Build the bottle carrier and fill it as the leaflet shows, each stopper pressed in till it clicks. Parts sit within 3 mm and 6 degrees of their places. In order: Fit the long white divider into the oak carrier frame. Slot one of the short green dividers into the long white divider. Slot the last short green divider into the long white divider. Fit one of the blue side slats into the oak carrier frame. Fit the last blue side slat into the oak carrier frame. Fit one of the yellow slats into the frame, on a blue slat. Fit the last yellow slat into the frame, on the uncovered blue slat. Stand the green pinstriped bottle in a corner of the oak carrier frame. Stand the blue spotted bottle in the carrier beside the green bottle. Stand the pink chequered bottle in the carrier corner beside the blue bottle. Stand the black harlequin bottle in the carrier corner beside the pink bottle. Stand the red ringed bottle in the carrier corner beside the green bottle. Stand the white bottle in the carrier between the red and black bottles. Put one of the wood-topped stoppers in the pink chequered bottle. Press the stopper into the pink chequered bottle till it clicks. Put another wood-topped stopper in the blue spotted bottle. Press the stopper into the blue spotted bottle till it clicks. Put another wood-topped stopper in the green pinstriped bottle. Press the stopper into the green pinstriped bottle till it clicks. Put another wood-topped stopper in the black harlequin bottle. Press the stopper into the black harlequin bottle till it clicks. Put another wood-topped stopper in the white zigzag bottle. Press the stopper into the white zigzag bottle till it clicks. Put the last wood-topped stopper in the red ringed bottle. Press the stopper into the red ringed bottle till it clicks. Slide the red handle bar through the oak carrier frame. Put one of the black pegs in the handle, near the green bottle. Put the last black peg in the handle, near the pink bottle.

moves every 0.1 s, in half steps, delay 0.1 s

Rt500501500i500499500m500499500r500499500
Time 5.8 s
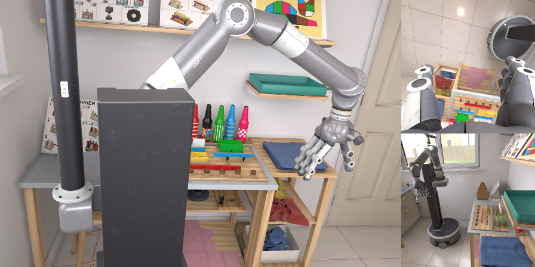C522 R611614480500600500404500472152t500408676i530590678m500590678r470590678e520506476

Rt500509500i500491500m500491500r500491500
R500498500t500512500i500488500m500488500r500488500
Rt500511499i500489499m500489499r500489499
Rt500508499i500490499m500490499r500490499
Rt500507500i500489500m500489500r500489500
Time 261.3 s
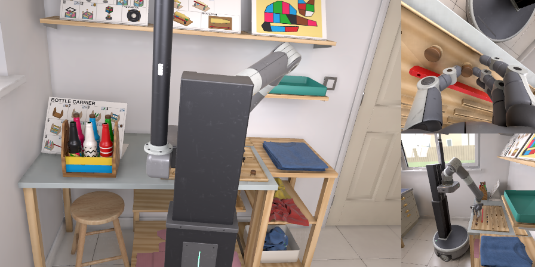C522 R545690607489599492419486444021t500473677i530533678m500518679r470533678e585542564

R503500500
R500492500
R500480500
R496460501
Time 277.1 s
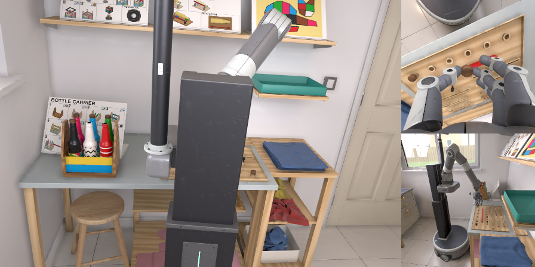C522 R527662606487599505407487535021t500474677i530533678m500518679r470533678e567513555

R401466492500518503500e439468509
R403466491498518501500e439472506
R403466491500518500500
R400468491501518502500
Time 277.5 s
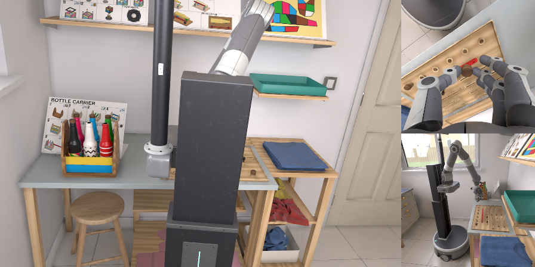C522 R505655604488599507413486548021t500474677i530533678m500518679r470533678e551505557

R401468492500518503500
R403466491500518503500
R403466491501518502500
R401468492500518500500
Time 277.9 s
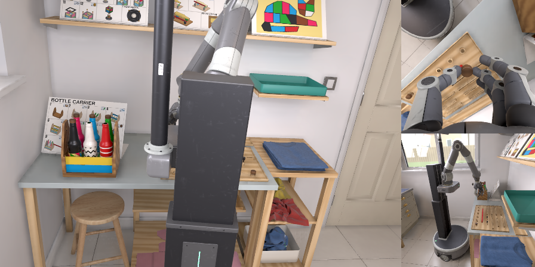C522 R483647602489599509421486560021t500474677i530533678m500518679r470533678e535499557

R401468492498518501500
R401466492500516503500e453494501
R401466492501518502500e453496501
R403468491500518500500
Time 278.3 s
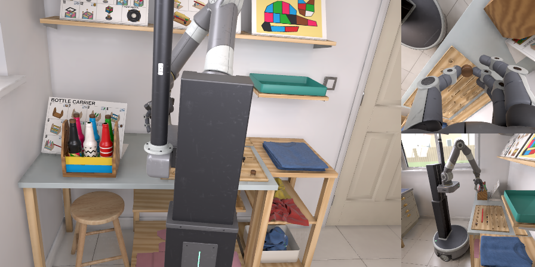C522 R461640600490599510431485571021t500474677i530533678m500518679r470533678e522496556

R400468491500516500500
R401468492501518502500
R403468491500518503500
R401468492500518503500
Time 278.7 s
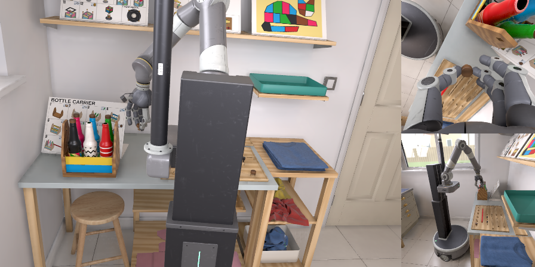C522 R438632598492599512442485580021t500474677i530533678m500518679r470533678e510496557

R401468492501518502500
R401470492501518502500
R400472491501518502500e442522514
R400474491500520500500e438526514
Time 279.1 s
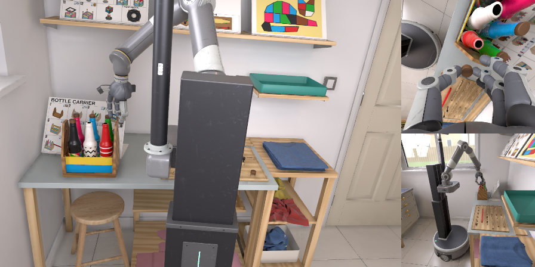C522 R416625597493599513454485587021t500474677i530533678m500518679r470533678e498499558

R398478492501520502500e433528511
R398484492503522500500e429532509
R404494493503522500500
R428512494501518502500
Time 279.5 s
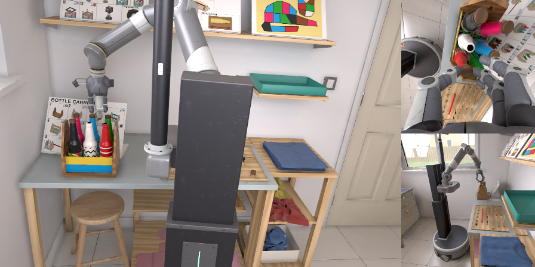C522 R394621595496599515469485594021t500474677i530533678m500518679r470533678e483505561

R456526495501514502500
R482520499
R496508501501502502500
R503502500
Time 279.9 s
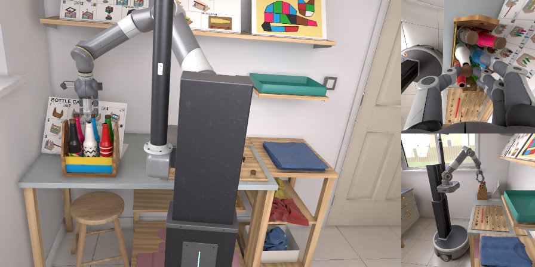C522 R385625594497599515478484596021t500474677i530533678m500518679r470533678e472511562

hold
hold
R500504503494500499500
R500508503488500497500
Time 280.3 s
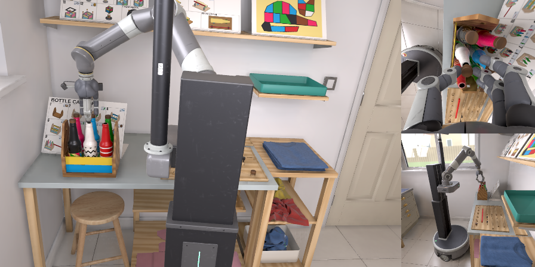C522 R385626594496599515478485596021t500474677i530533678m500518679r470533678e473511562

R501514504
R500516503
R499516498
R500516500
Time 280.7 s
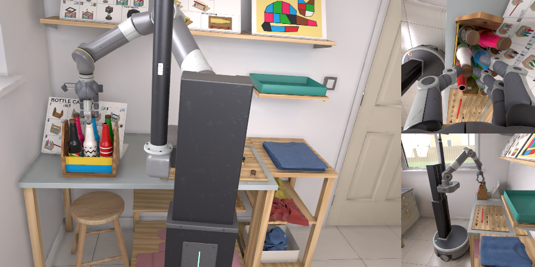C522 R385629595498599510478490597021t500474677i530533678m500518679r470533678e472514565

R501512502
hold
R502500499
hold
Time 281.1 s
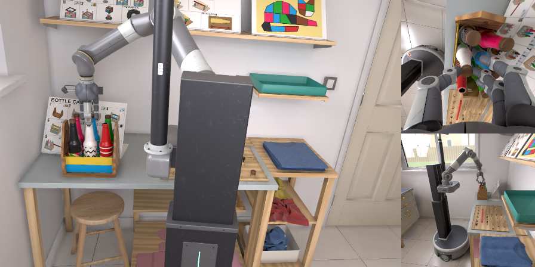C522 R385631595498599510478490597021t500474677i530533678m500518679r470533678e471515566

hold
Rt500501499m500497499
Rm500499500
Rt500499500i500501500m500501500r500501500
Rt500498500i500503500m500501500r500503500
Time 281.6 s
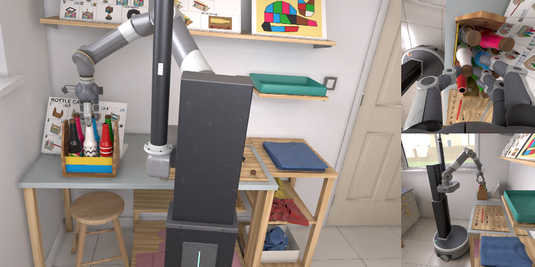C522 R385631595498599510478490597023t500473677i530533678m500519680r470533678e471515566

Rt500497500i500504500m500503499r500504500
R500498500t500496500i500505500m500504499r500505500
R500492500t500492500i500505500m500513499r500505500
R500484497t500494499i500501500m500512499r500501500
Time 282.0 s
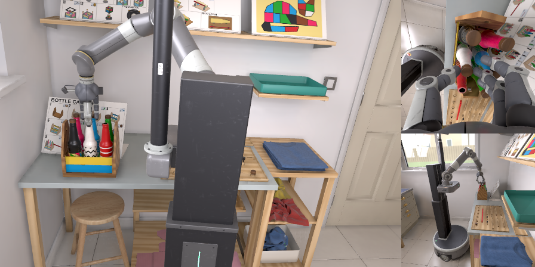C522 R385631595498599510478490597028t500470677i530536678m500522679r470536678e471515566

R502476493t500496499i500498500m500509499r500498500
R505472486503500500500t500499499i500495500m500503499r500495500
R507482470506500501500i500495500r500495500
R509496456508500501500
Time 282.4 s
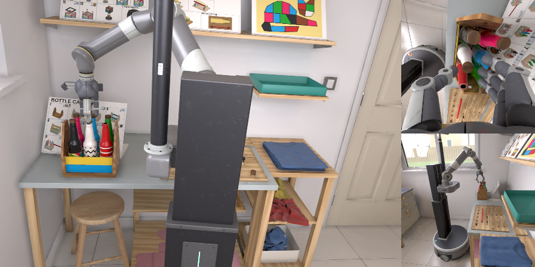C522 R386626594497599511478489597045t500465676i530536678m500533678r470536678e473512564

R509506463507500502500
R506514478504500502500
R504522492
R502524499
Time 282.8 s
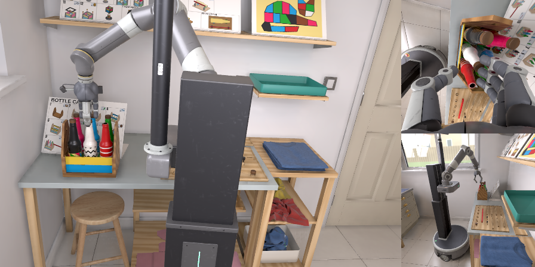C522 R387627586496599516478484596044t500465676i530533678m500533678r470533678e473508559

R502528499m500500501
R502536499
R502536499m500500503
Rm500500504
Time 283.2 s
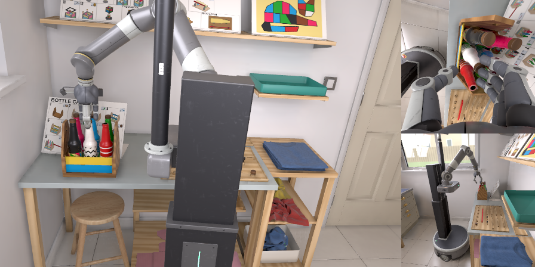C522 R387629586495598519478481596044t500465676i530533678m500533675r470533678e472508558

Rm500500505
hold
R502528499m500500506e498520524
R502510499
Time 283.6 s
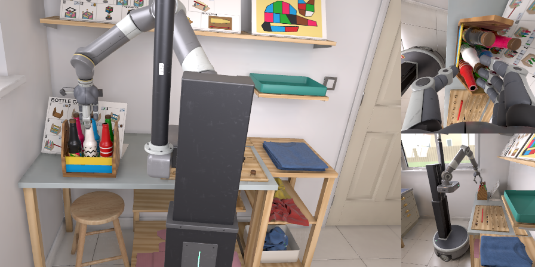C522 R387629586495598520478479595045t500465676i530533678m500533675r470533678e472508558

R503486500m500499505
R505466504493502498500
R515448504496508498500m500499500
R549458505496518498500m500499498
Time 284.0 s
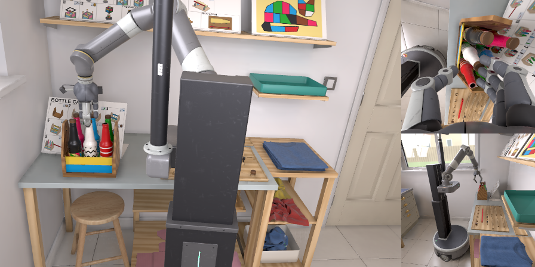C522 R387625586496598518478482596045t500465676i530533678m500533681r470533678e474507558

R581482511498524497500m500500497
R598502513499526496500
R604514514499526496500
R605522513499526496500e544478489
